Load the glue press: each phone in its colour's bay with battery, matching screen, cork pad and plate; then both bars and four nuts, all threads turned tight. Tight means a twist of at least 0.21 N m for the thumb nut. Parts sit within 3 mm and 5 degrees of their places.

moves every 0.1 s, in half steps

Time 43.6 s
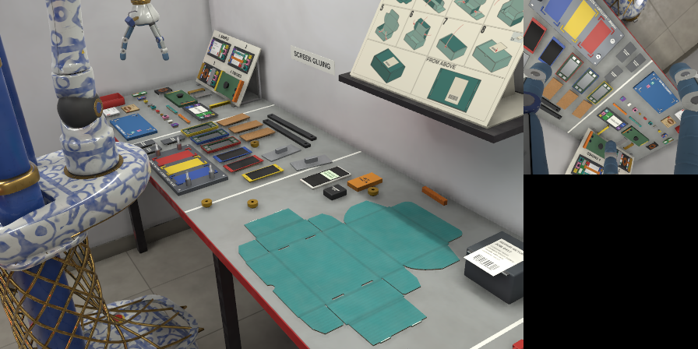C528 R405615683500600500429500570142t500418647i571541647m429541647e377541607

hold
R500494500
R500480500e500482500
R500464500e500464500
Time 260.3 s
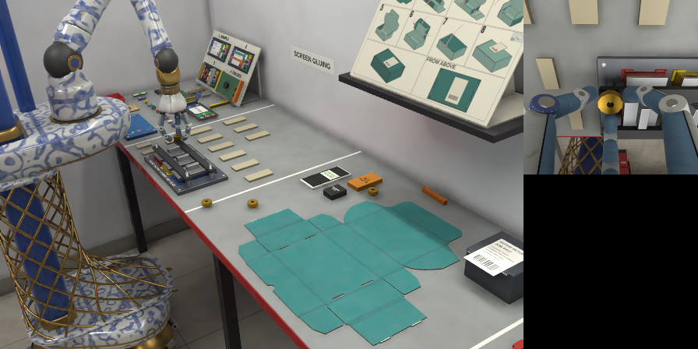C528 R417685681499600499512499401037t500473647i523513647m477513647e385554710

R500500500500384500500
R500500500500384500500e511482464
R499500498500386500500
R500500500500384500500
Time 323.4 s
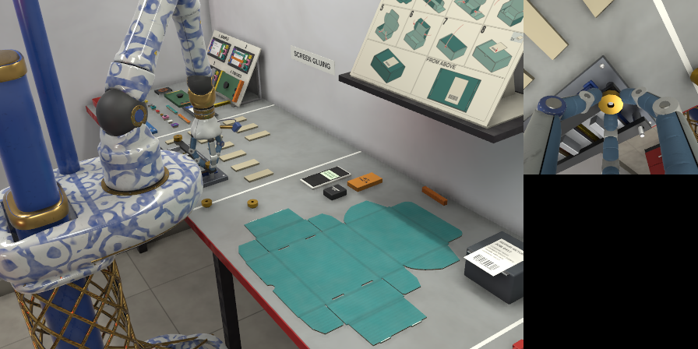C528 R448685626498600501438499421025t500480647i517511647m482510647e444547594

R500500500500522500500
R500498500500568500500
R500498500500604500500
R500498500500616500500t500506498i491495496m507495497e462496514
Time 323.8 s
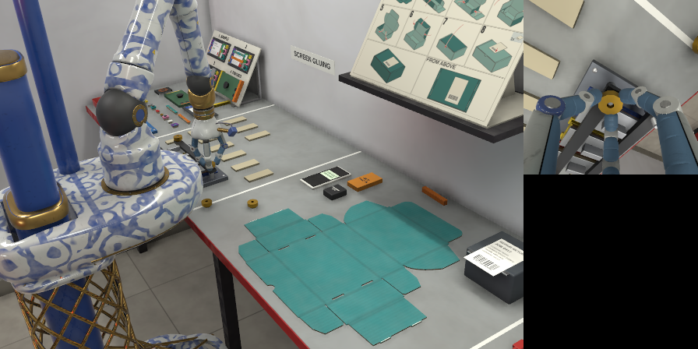C528 R448686626499600501410499456024t500480646i517510646m483511646e440547596

R502498499500616500500t500507497i490494495m508495496
R500498500500616500500t500508497i489494495m509494496
R500498500500616500500
R499498498500614500500e458502513
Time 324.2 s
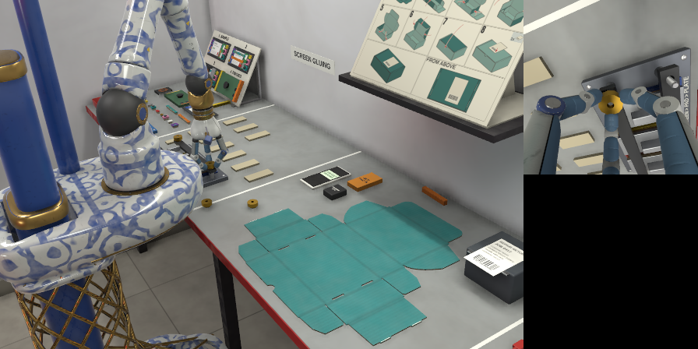C528 R448686626500600502409499542024t500480646i517510646m483511646e433547599

R499498498500614500500
R500498500500616500500
R500498500500616500500
R499498498500616500500
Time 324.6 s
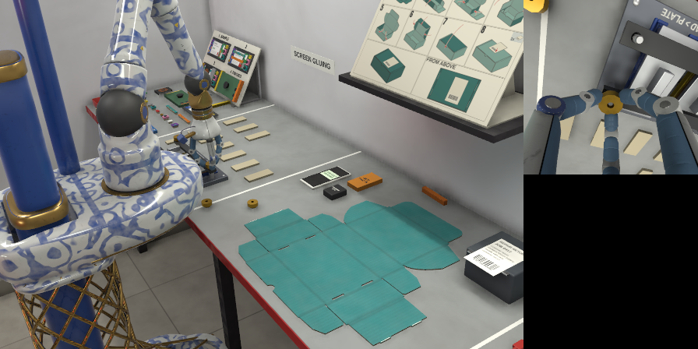C528 R448686626502600501475500597024t500480646i517510646m483511646e424548602

R499498498500614500500e451512518
R500498500500614500500
R500498500500614500500t500507497m509493495
R499498498502616499500
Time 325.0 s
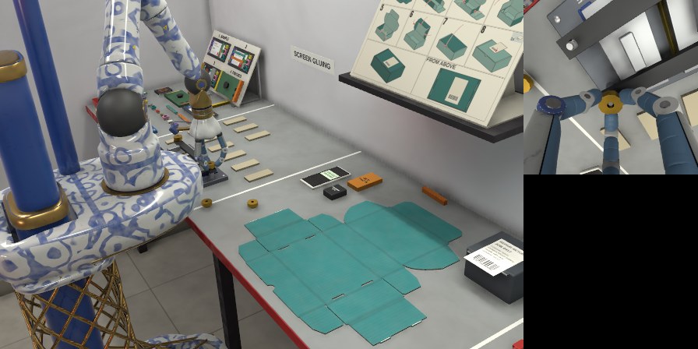C528 R448686626501600499559500581024t500480646i517510646m483511646e414552606

R499498498499616498500e451520518
R499498498500614500500
R500498500500616500500e457524516
R499498498500616500500
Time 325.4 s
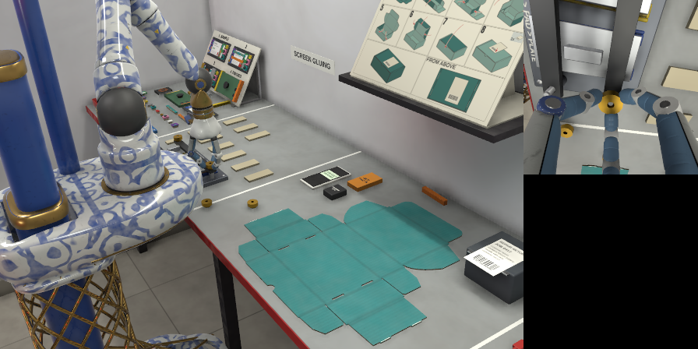C528 R448686626500600498600500506024t500480646i517510647m483511646e405556610

R499498498500616500500
R499498498500614500500e468522512
R500498500500614500500
R500498500499616498500
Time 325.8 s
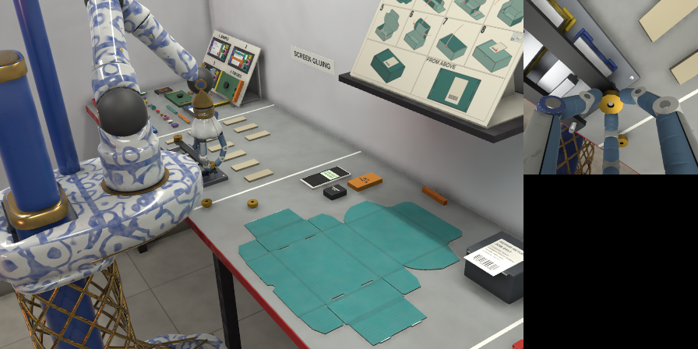C528 R448686626499600498568500427024t500480646i517510647m483511646e398561613

R499498498500616500500t500504498i494496497m504496497e473520508
R500498500502616499500t500501500i499500500m501500500
R500498500500594500500t500499500i501501500m499501500
R500498500500548500500t500498500i501501500m499501500
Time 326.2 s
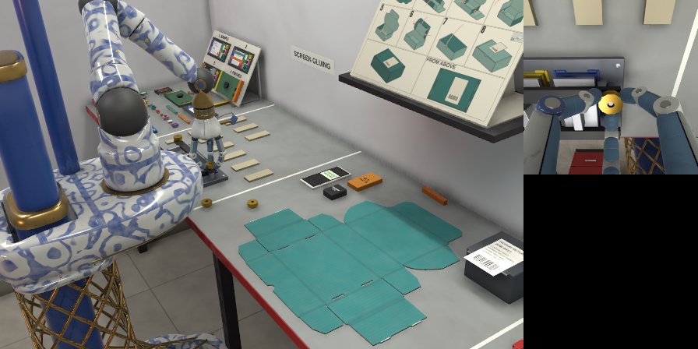C528 R448686626498600500493500400026t500479646i518511647m482512646e394565614

Rt500498500i502501500m498500500
Rt500497500m498501500
Rt500497500i503502500m497501500
Ri503502500
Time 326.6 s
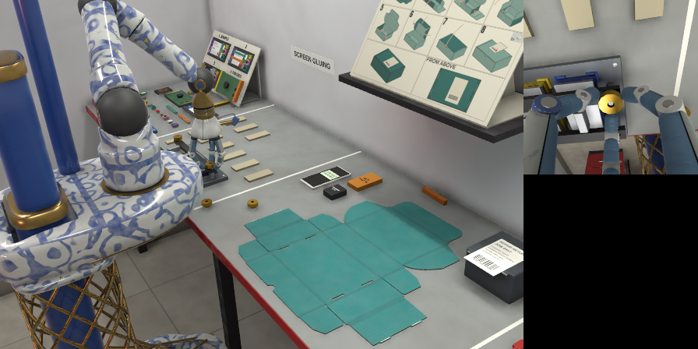C528 R448686626498600500487500401032t500475646i521512647m480513646e394565614

R499500498500488500500t500498500m498501500
R499500498500448500500m498500500e502496499
R500500500499408498500
R500500500499392498500
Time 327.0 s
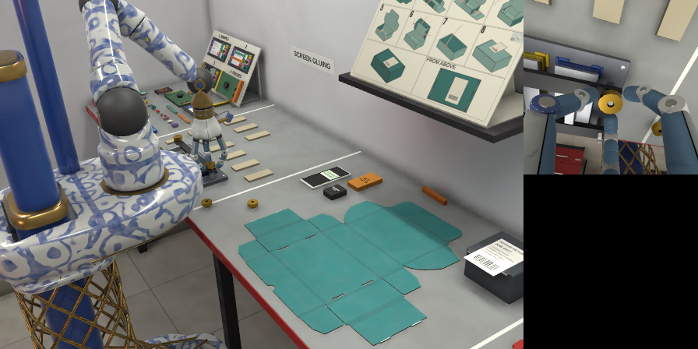C528 R448686626499600499534499406036t500474646i523513647m478513646e395564614

R500498500500388500500e522478490
R500498500500388500500
R500500500499388498500
R500500500499388498500e526478489
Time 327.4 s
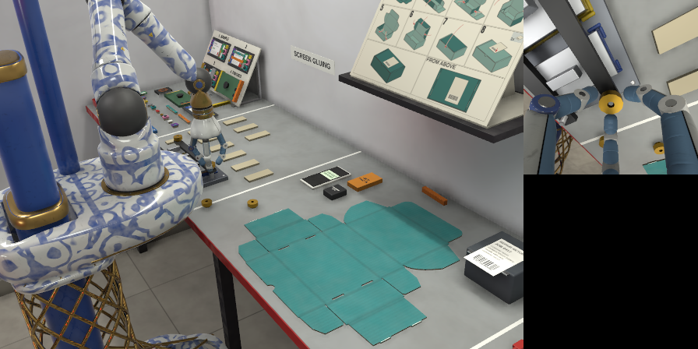C528 R448686626501600499593499464036t500474646i523513647m477513646e400559611

R500498500499390498500
R500498500500388500500
R500500500500390500500e538478486
R502500499499388498500
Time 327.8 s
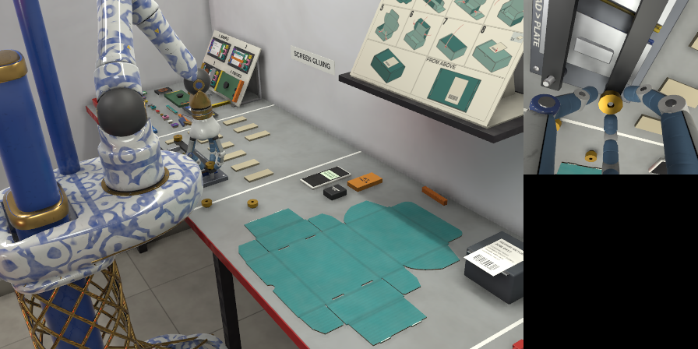C528 R448686626503600500588498547036t500474646i523513647m477513646e408554608

R499500498499388498500
R500498500499390498500
R500498500497390499500
R500500500498388501500e541488485
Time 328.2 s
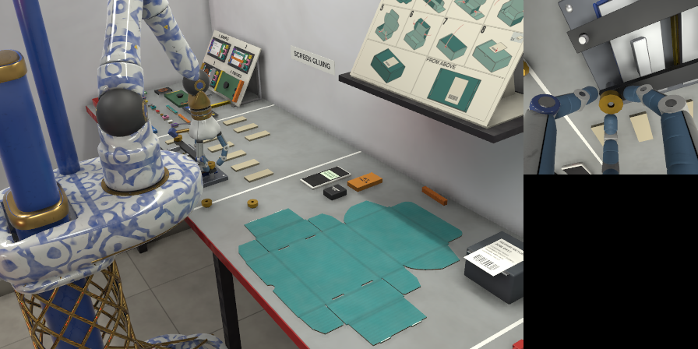C528 R448685626503600502523498597036t500474646i523513647m477513646e417550604

R500500500500388500500
R502500499499388498500
R502500499499390498500
R499500498500390500500
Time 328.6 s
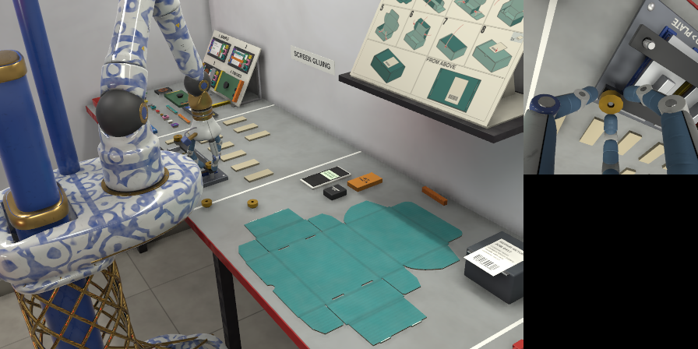C528 R448686626501600503442498581036t500474646i523513647m477513646e427548601

R499498498500390500500t500503500i496498499m502499500
R500498500499388498500t500505500i495497499m504498500e528498490
R501500502499400498500
R500500500500442500500t500505500i496497500m504498500
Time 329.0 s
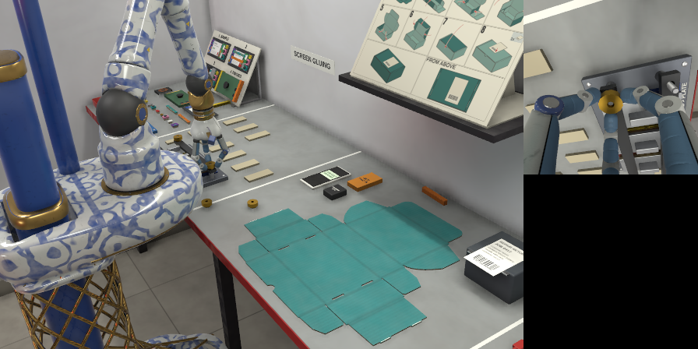C528 R448686626499600503402499518028t500478647i519511646m481511646e434547598

R502500499500482500500t500499500i496498500m504498500
R500500500t500499500i501500500m504498500
Rt500505498i494496497m506497497
R500500500500512500500t500513495i485491492m514492492
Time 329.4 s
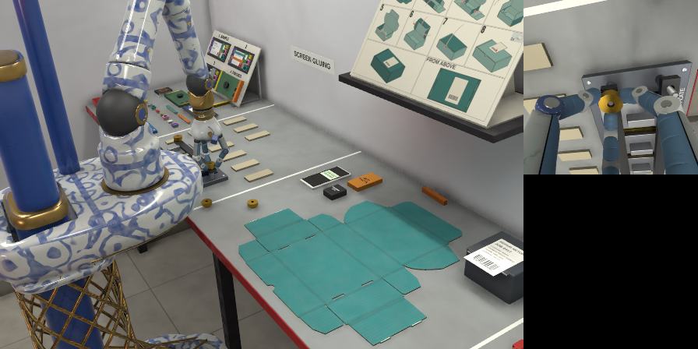C528 R448686626499600503401499516025t500479646i518510646m483510646e435547598

R499500498500552500500t500518492i479488488m520489488
R499500498498592501500t500513494i483491491m516491491
R499498498498610501500t500513494i482490490m516490491
R499498498500612500500t500515493i480489488m519490489e457504516
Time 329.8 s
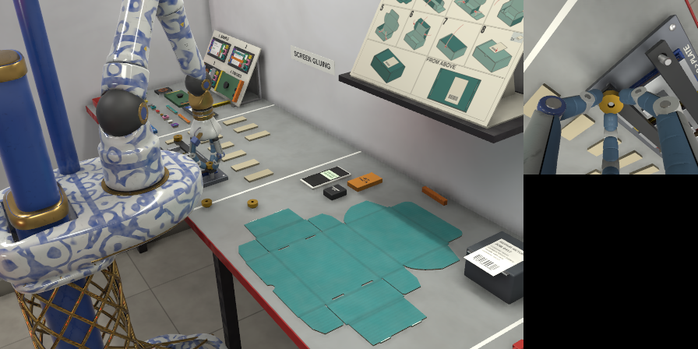C528 R448686626501600502434499575023t500481646i517510646m483509646e430547600

R499498498500612500500t500517492i478487487m521488488
R498498501500610500500i477487486m522488487
R498498501500610500500e453512517
R500498500500610500500i478487486m521489487
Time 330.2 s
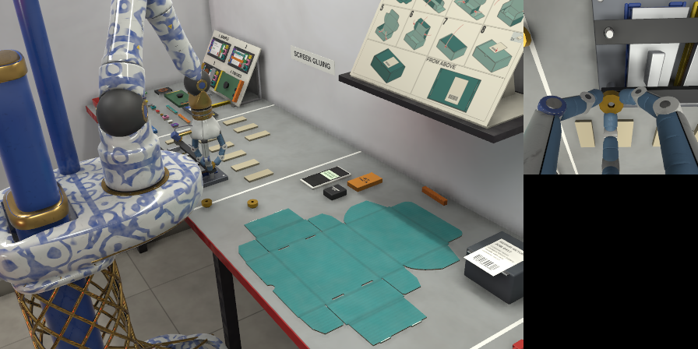C528 R448686626502600500513499599022t500481646i517510646m483509646e420549604

R500498500500612500500e451516518
R500498500500610500500
R500498500500612500500
R500498500500612500500e455522516
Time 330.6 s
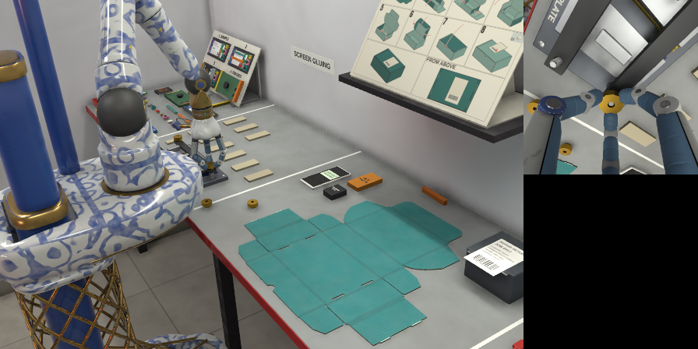C528 R448686626501600498583500556022t500481646i517510646m484509645e410553608

R500498500500612500500
R500498500500612500500i478488487m520490489
R500498500500612500500e465524515
R500498500500610500500
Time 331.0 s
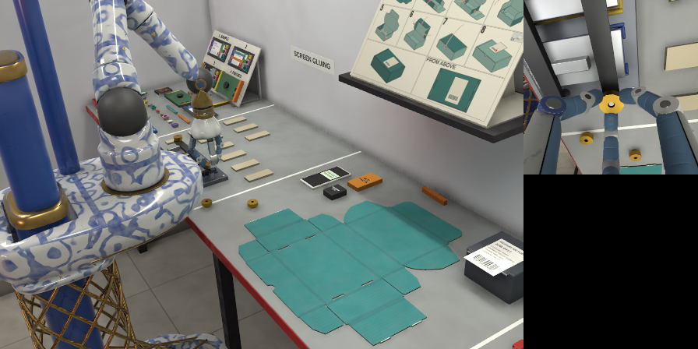C528 R448686626499600498597500474022t500481646i517510646m484510646e402558611

R500498500500610500500
R502498499500600500500e474522509
R502498499500560500500t500516492i477490487m518488489
hold
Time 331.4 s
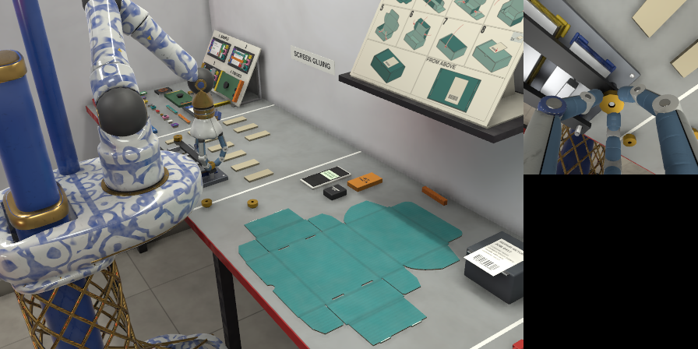C528 R448686626498600498567500426022t500481646i519507646m486513646e397563613

Ri475494487m515485489
Rt500516492m515484489
R499498498499508498500i475495487
R499498498500534500500
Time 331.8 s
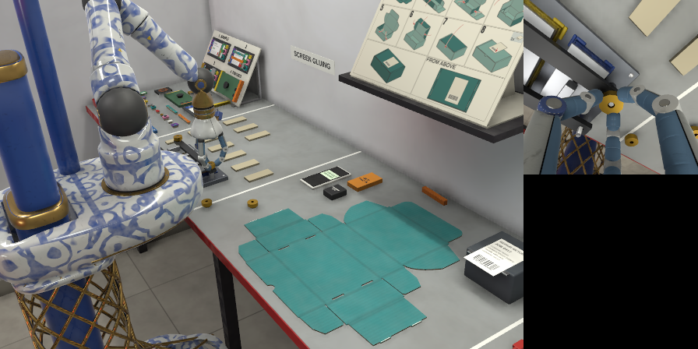C528 R448686626498600498562500422022t500481646i518507646m486513646e397563613

R501498497498560501500i475496487m515483489
R501498497499572503500
R499498498500568500500i474499487m513480489
R499498496500542500500i474501488
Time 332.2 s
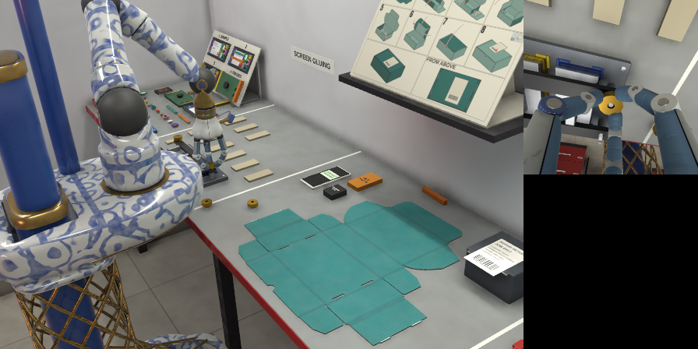C528 R449686626497600499520500402022t500482646i518504645m487515645e396565614

Ri473503488m512477489
R499498496500504500500
Ri472505488m511476489
Rt500511495i481499491m511486492
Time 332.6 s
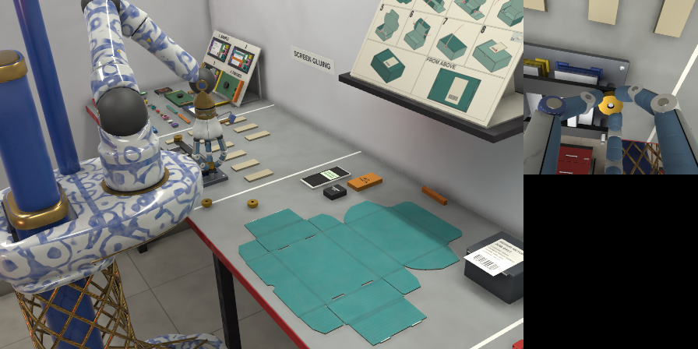C528 R449686626497600500517500402022t500482646i518504645m487515645e396565614

Rt500503499i494501499m502495499
Rt500499500i501500500m499500500
Rt500499500i501502500m498500500
Rt500499500i501502500m498501500
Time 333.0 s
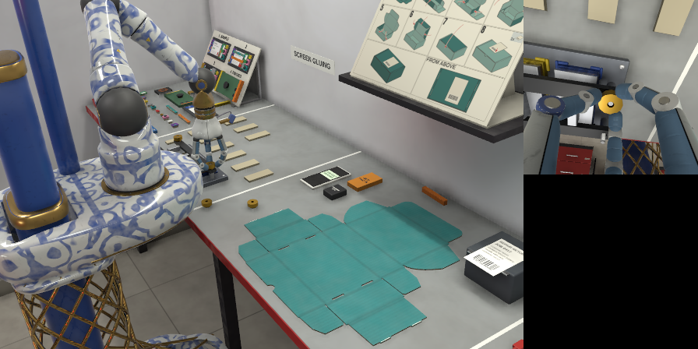C528 R448686626497600500517500401026t500479646i521503646m486515646e395565614

Rt500498500i501503500m497501500
R500500500t500496499i502504499m496502500
hold
hold
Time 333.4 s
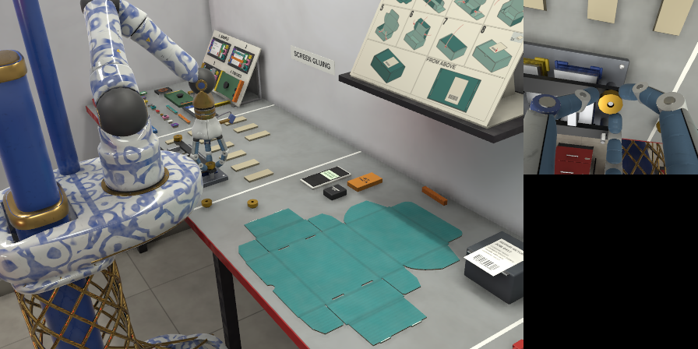C528 R448686626497600499517500401033t500475646i523507645m482517646e395565614

Ri501503501m498499501
R501494497t500498501i501505502m495498501e494500500
R507474489t500498501i501505502e494486489
R517458477500492500500t500498501i501504501m496498500
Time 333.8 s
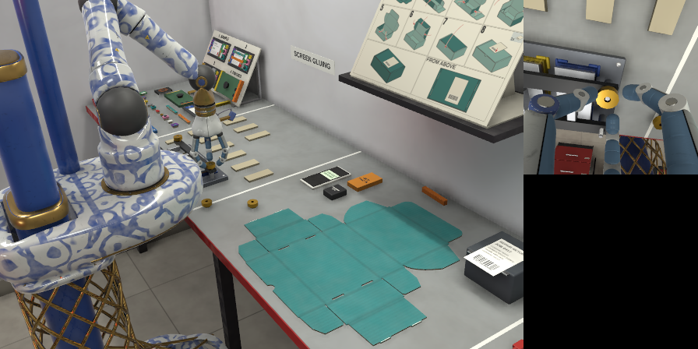C528 R449682624497600500518500402037t500473646i524512647m478515647e395563613

R535464456500462500500
R549480440498432501500t500499500i500502500m498499500
R547494441497414499500e558474490
R540498447499406498500e555476487
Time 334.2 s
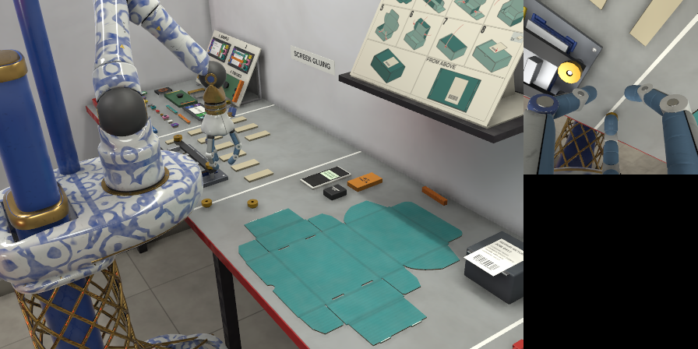C528 R459678612498600498565500424039t500472646i524514647m476514646e405556610

R536500453499402498500e556476484
R535500456497400499500e556476480
R532500459497402499500e555476476
R530498459500402500500e558476471
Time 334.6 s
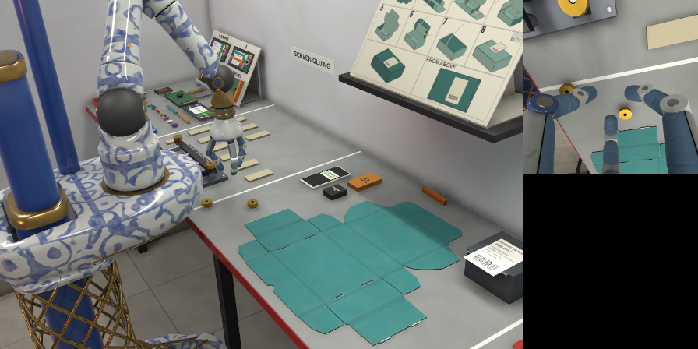C528 R466678603501600497599499489039t500472646i524514647m476514646e417550605

R532498459500402500500
R534500458497402499500
R533502456497402499500
R534508454500402500500
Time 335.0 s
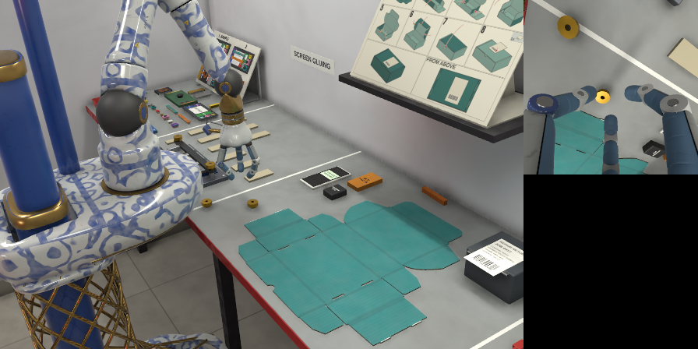C528 R474679593503600498580499560039t500472646i524514647m476514646e431545596

R536524453500404500500
R534540458499412498500
R522548473499442498500e585524471
R510546486500474500500e567528484
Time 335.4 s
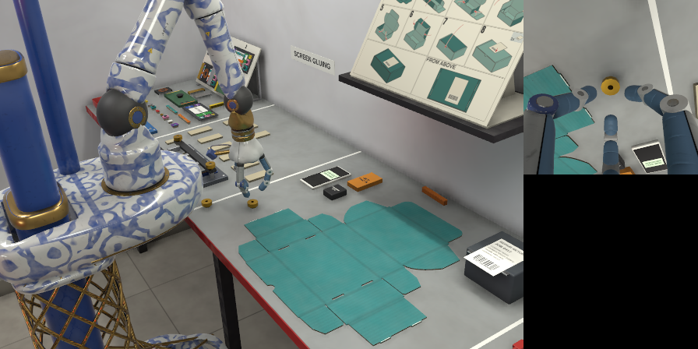C528 R480688586504600500538499592039t500472646i524514647m476514646e451546587

R501528496e539518490
R499508498500498500500e513504495
R498500501e502500499
hold
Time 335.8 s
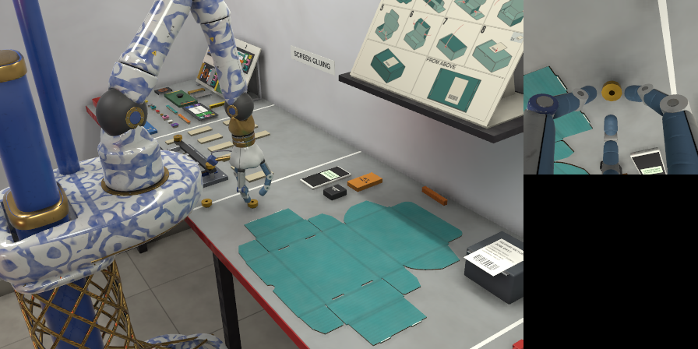C528 R480690586504600500536499593039t500472646i524514647m476514646e456549586

R500502500
R500516500499500504500
R501530502498500507500
R501532502
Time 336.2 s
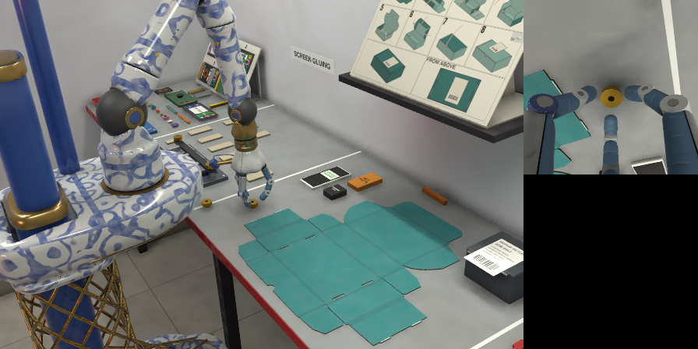C528 R480694586501600499536501593039t500472646i524514647m476514646e459552587

R498524501
R500512500
hold
hold
Rt500503500i497498500m502498500
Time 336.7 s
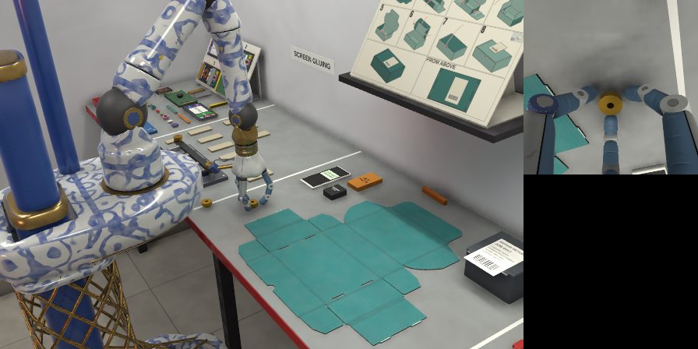C528 R479697586501600499536501593039t500472646i524514647m476514646e463554586

Rt500508500i495497500m507496500
R500500500t500504500m508495500
Rt500504500i495497500m504498500
Rt500502500i498499500m502499500
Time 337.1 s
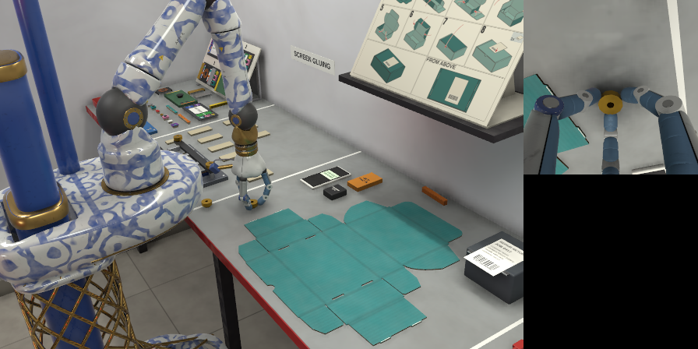C528 R479697586501600499536500593027t500478646i519511647m482510647e464554586

Rt500503499i496498498m503498498
Rt500505498i494496497m506497497
Ri493496496m507496496
Rt500505498
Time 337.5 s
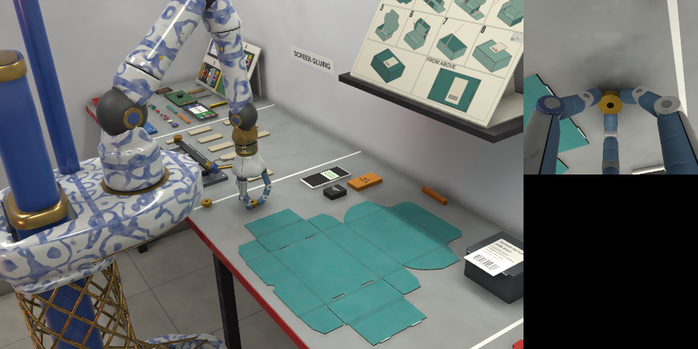C528 R479697586501600499536500593025t500479646i518510646m483510646e464554586

hold
Rm506497498
R500494500i494497498
R500470500
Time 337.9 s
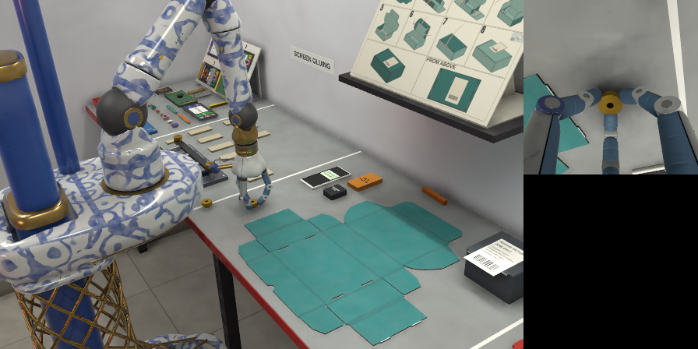C528 R480697586501600499537500593025t500479646i518510646m483510646e463554586

R500450500501494502500
R498450501500466500500t500505498i493497497m507496497
R500460500500438500500t500506497i492496496m508495496
R500470500500420500500t500507497i491495496m509495496
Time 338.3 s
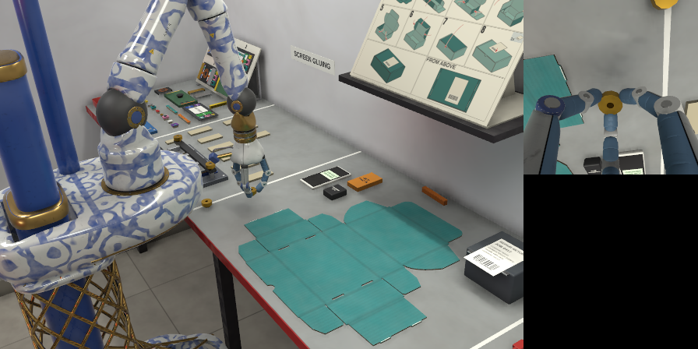C528 R480687586500600500512500599024t500480646i517510646m483510646e453547586

R498480501500410500500
R499484503500406500500m510495495
R501486502500408500500t500507497
R499486503499408498500
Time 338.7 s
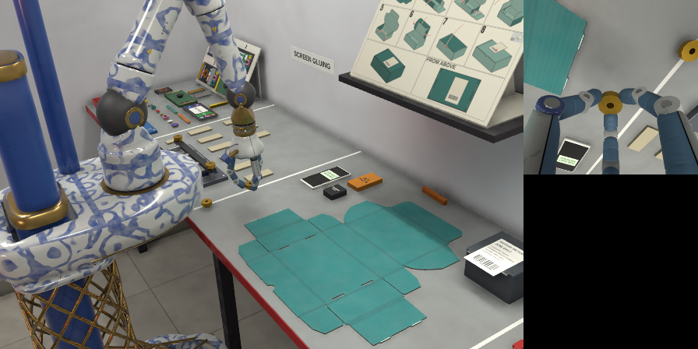C528 R479683587500600501445500584024t500480646i518510646m483510646e453543579

R499486504499408498500e494490483
R498486505500408500500e495490485
R498486505500410500500e497490480
R496486508500408500500e503492473
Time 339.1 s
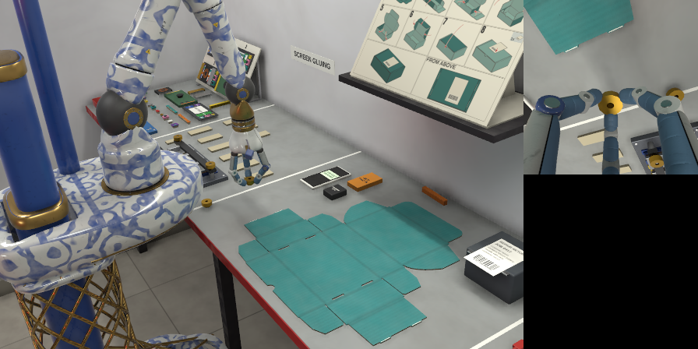C528 R479680588501600501404500528024t500480646i518510646m483510646e452541575

R495488510500408500500e511492464
R495492515499408498500e519496459
R495496517499416498500e523502464
R498498511500450500500e515502477
